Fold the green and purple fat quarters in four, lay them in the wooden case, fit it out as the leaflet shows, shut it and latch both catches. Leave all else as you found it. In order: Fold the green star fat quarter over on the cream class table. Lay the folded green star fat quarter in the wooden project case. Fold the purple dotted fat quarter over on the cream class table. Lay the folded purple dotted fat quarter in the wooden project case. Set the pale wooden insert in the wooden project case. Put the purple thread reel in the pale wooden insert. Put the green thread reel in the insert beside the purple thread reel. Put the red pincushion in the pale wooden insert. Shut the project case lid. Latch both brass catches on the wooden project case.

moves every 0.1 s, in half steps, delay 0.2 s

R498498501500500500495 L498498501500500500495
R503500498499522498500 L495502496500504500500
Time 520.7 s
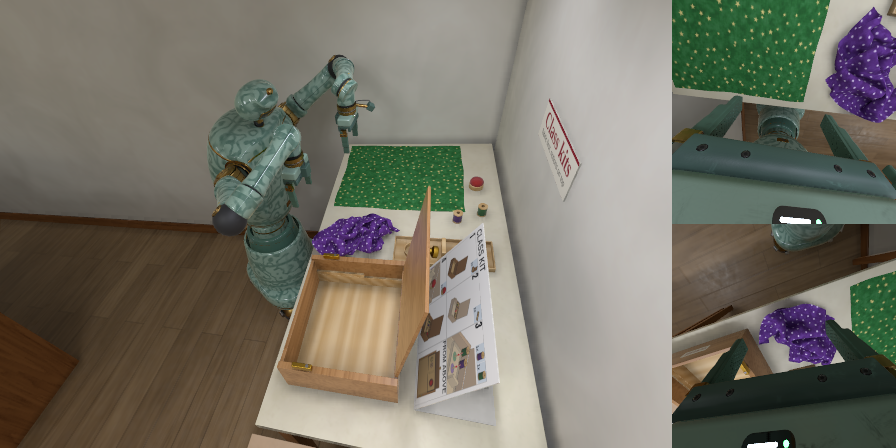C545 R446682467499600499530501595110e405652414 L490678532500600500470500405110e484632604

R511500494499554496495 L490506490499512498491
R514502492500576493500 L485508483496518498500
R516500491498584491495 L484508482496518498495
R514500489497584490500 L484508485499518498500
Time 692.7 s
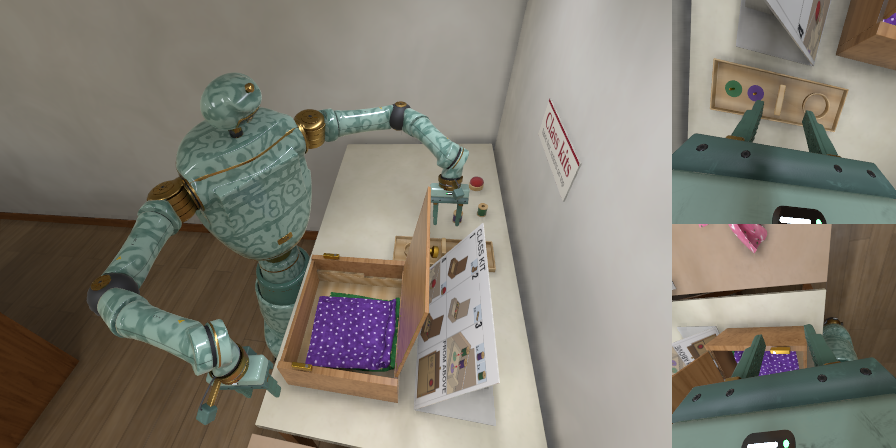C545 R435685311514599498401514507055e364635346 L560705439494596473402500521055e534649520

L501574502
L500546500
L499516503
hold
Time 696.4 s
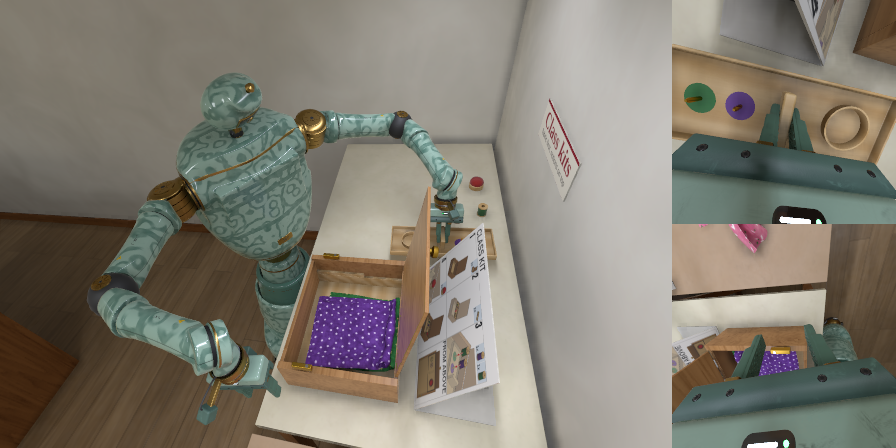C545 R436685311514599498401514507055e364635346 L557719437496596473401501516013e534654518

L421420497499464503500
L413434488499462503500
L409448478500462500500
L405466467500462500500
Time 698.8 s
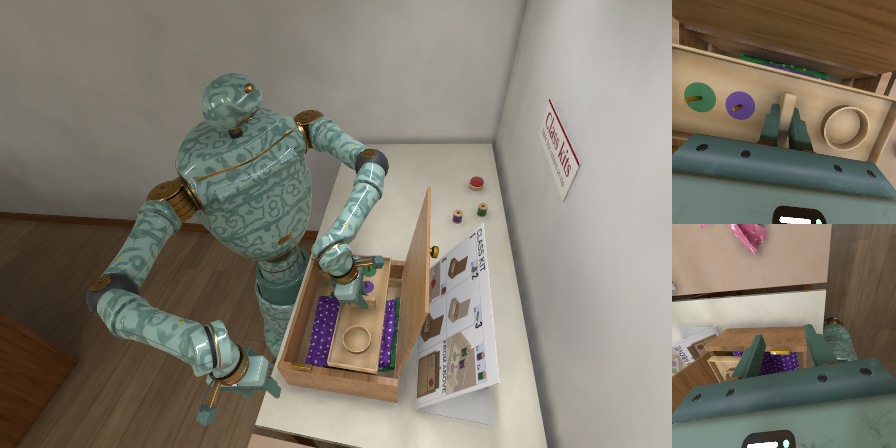C545 R435685311514599498401514507055e364635346 L493698369528596495480501402013e505638439

L508506502
L516510504500498500500
L519514505
L516516504
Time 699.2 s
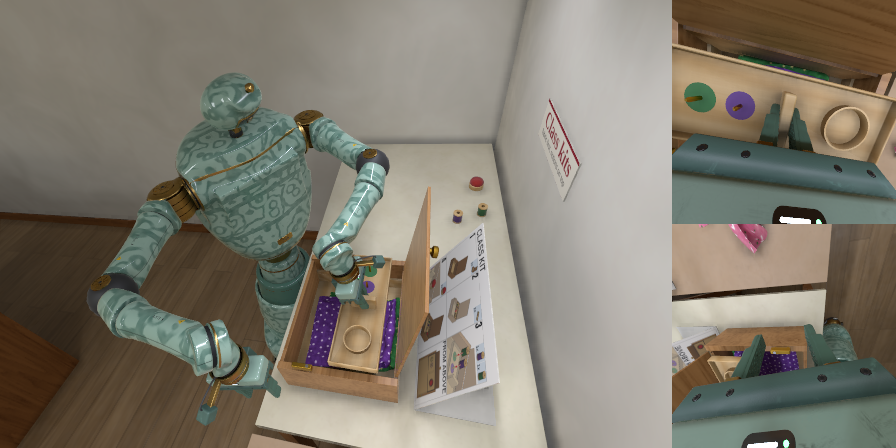C545 R435685311514599498401514507055e364635346 L494700369527596494479500402013e506640439

L514520503
L513522502
L510524501500498500500
L508528502
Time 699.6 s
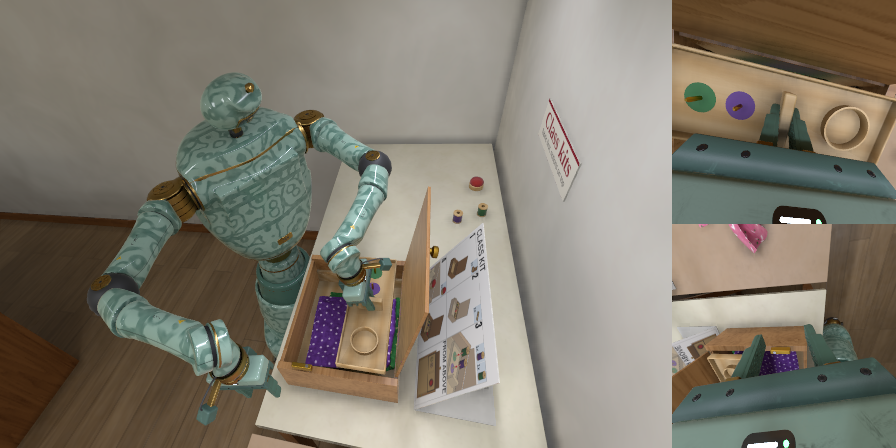C545 R435685311514599498401514507055e364635346 L498704370527596495480500402013e507643440

L504532502
L503534501
L504536500
L506536499
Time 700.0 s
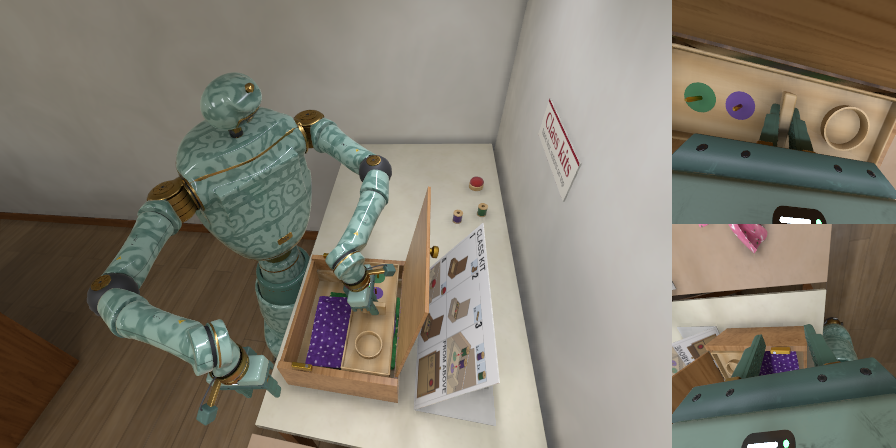C545 R435685311514599498401514507055e364635346 L499710370527596495481500402013e507647440

L509532499
L509528499
L505524501
L501522502
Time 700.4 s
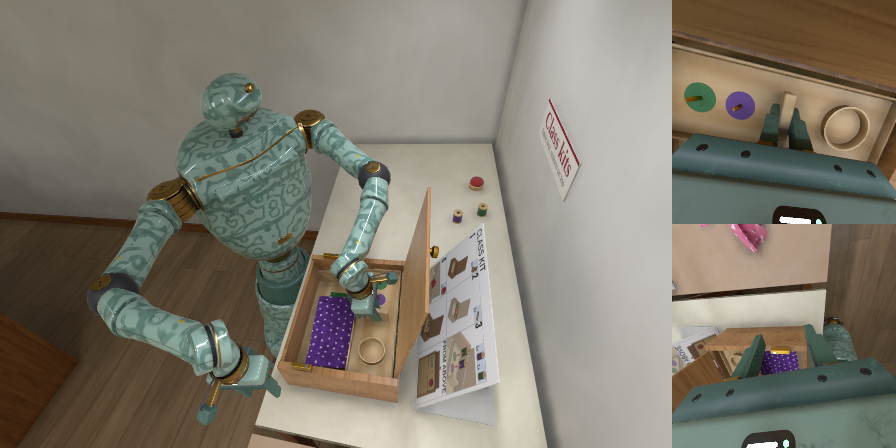C545 R435685311514599498401514507055e364635346 L501718369527596495481501402013e506652440

L500520500
L498518501
L498510501
hold
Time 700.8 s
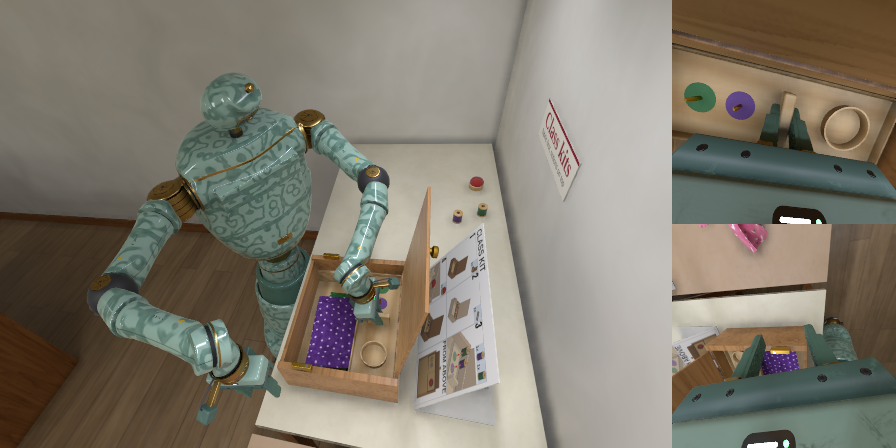C545 R435685311514599498401514507055e364635346 L501723369528596495481500402013e505654440

hold
L499508503499500503525
hold
hold
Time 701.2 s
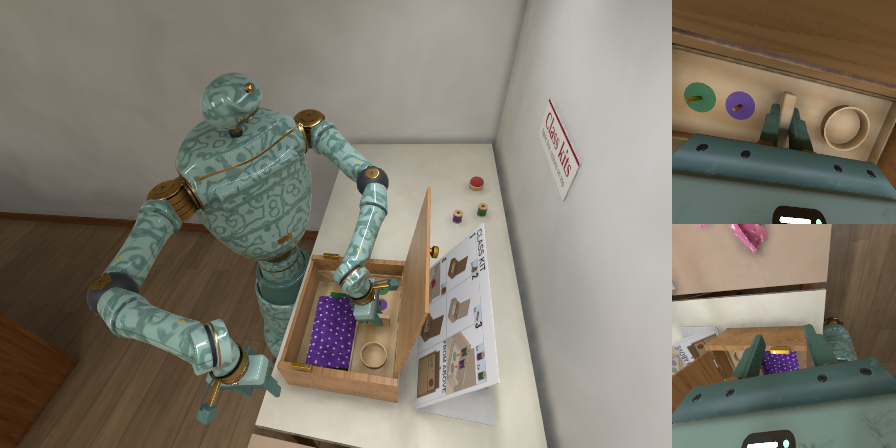C545 R435685311514599498401514507055e364635346 L501724369528596495481500402018e505654440

hold
L497490502
L486452504
L476414507
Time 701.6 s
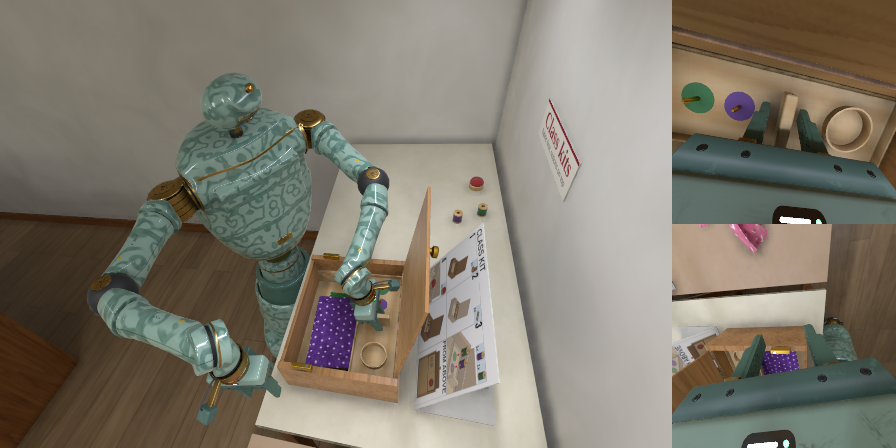C545 R435685311514599498401514507055e364635346 L501724370527596495481500402038e505655440

L474400516500502500500
L480410529502506499500
L491428547503512501500
L504446563503518501500
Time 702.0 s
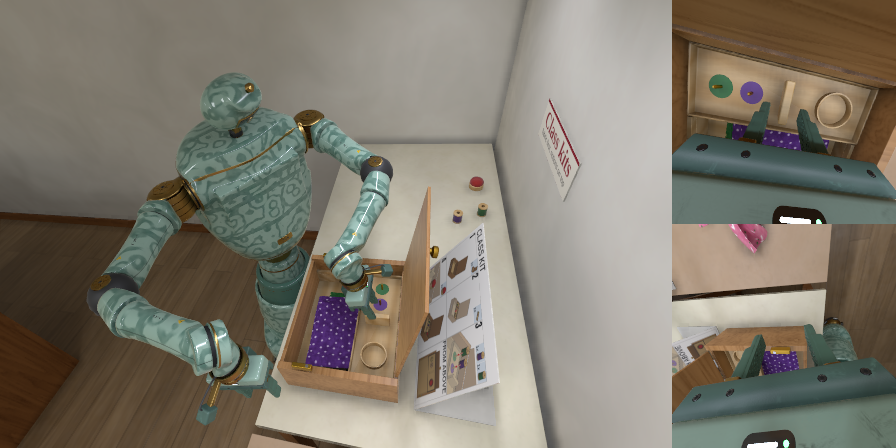C545 R435685311514599498401514507055e364635346 L497708372527596494480499402038e508647441

L519468582501520502500
L533486597501522502500
L546500603503522501500
L556508604503520501500
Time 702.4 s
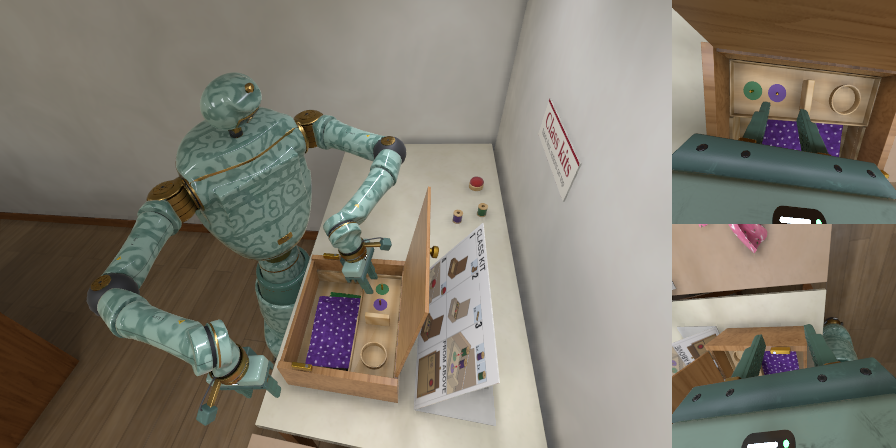C545 R435685311514599498401514507055e364635346 L500699389526596490465499406038e522638456

L562516602503518501500
L569518601503516501500e543526621
L572520599503512501500
L575522600503512501500
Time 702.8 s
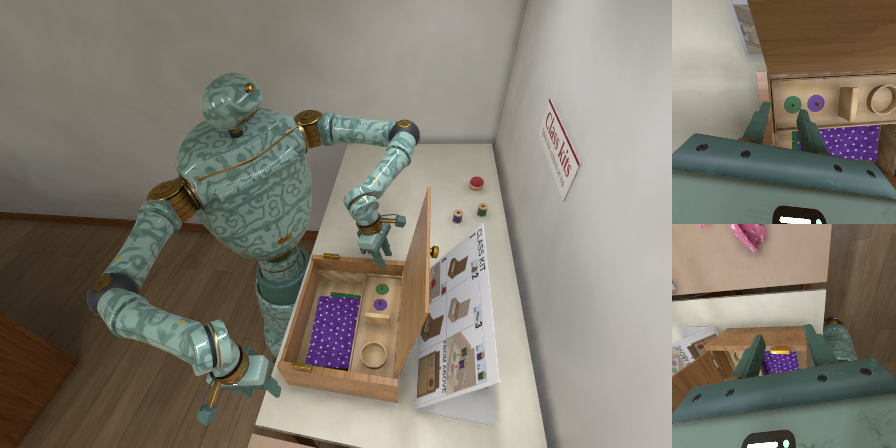C545 R435685311514599498401514507055e364635346 L513701409524596487453500412038e534642480

L573520596503512501500
L574520595501512502500
L573520593500510500500
L573520593502510499500
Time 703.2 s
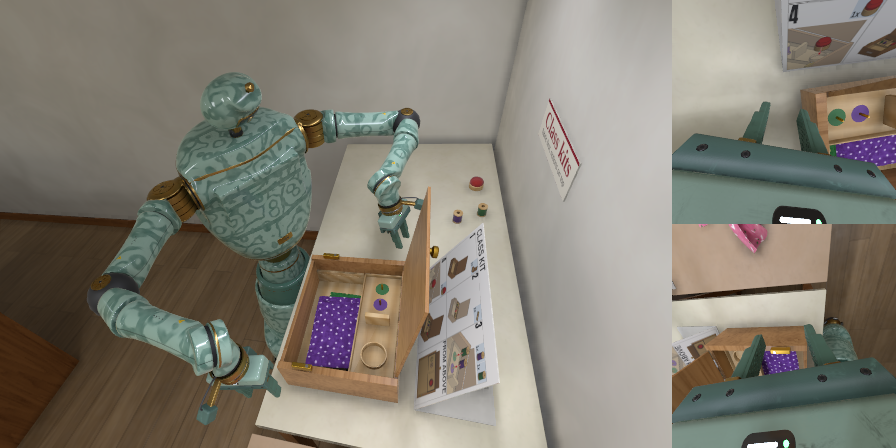C545 R435685311514599498401514507055e364635346 L529706430522597486445500417038e536645507

L576522590502514499500
L578522586500514500505
L579524580500516500500
L582524577500518500505
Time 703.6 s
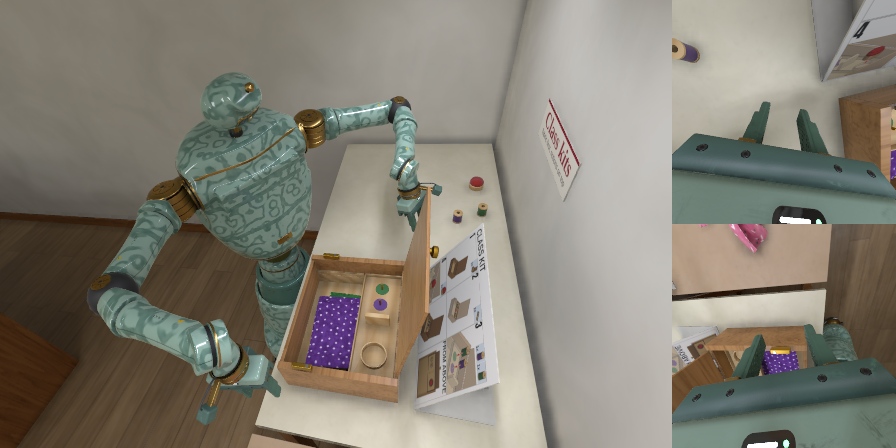C545 R435685311514599498401514507055e364635346 L544710449520597484437500422043e531645529

L583526571502518499500
L584526568502518499505
L583526567500520500500
L583526567500520500504
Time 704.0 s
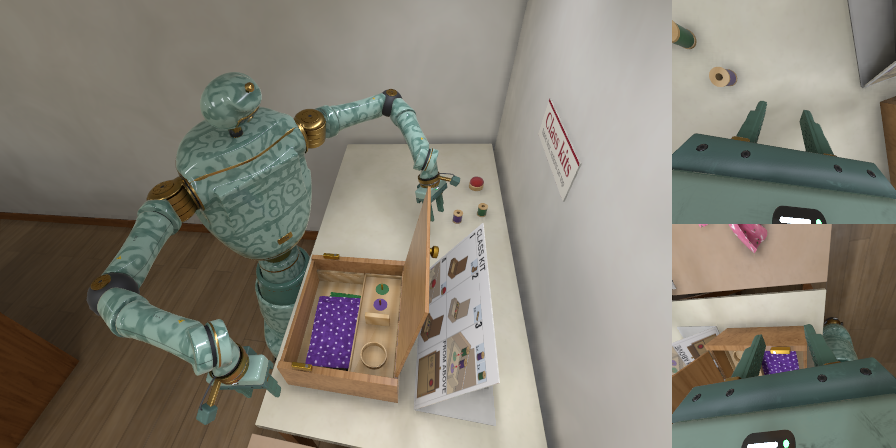C545 R435685311514599498401514507055e364635346 L562716464517597482428500431053e527644539

L584524566500520500500
L578524563502518499500
L550514540
hold
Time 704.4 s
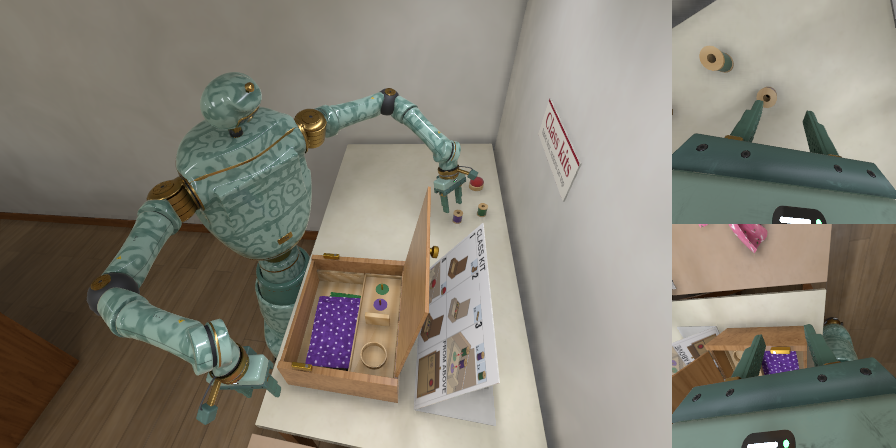C545 R435685311514599498401514507055e364635346 L578721477514597480420499441057e526644540

L500498500
L497500499500502500500
hold
L500500500500500500500
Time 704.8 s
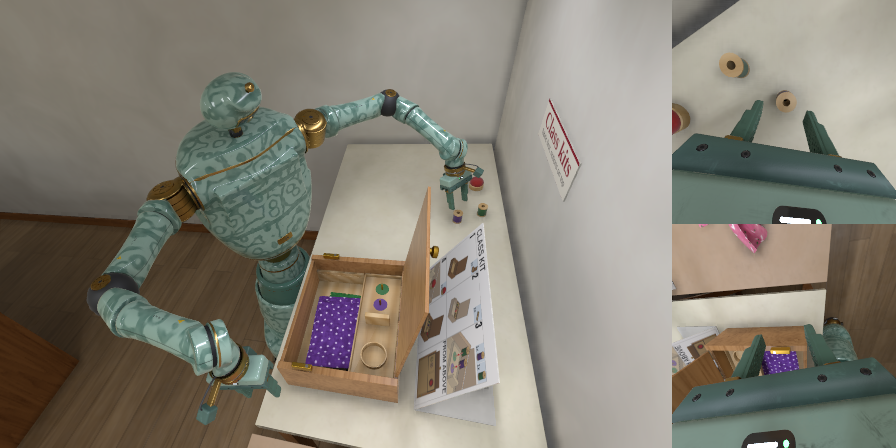C545 R435685311514599498401514507055e364635346 L582722480514597480418500443057e527645540

L499502498
L499522494
L501544490
L503550489
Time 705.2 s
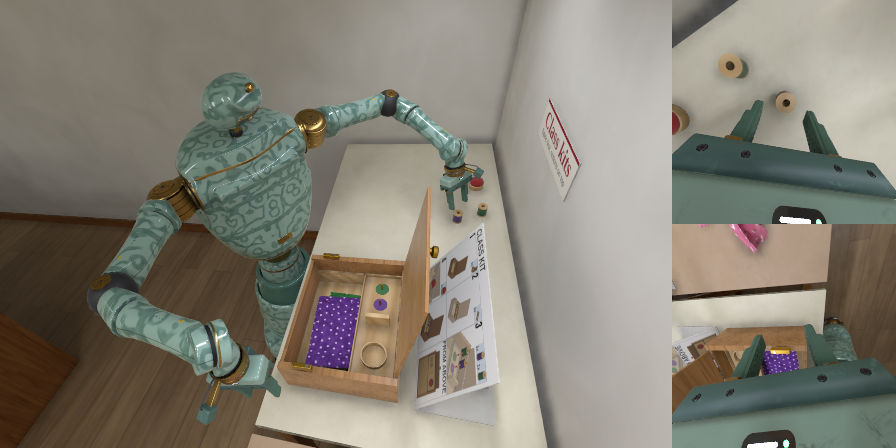C545 R435685311514599498401514507055e364635346 L582723480514597480418500443057e527645540

L504542491
L503532493
L503526493
L502516496e504500491
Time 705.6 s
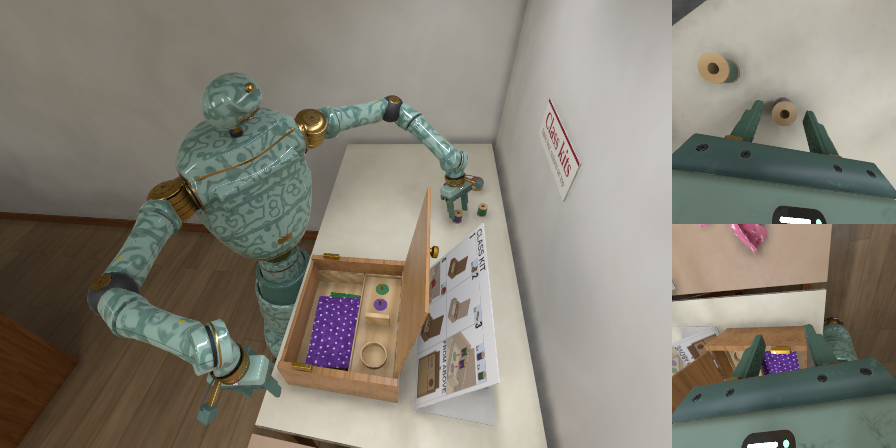C545 R436685311514599498401514507055e364635346 L583734478514597480418500443057e529650534

hold
hold
L497498502500500500460
L498500501500500500460
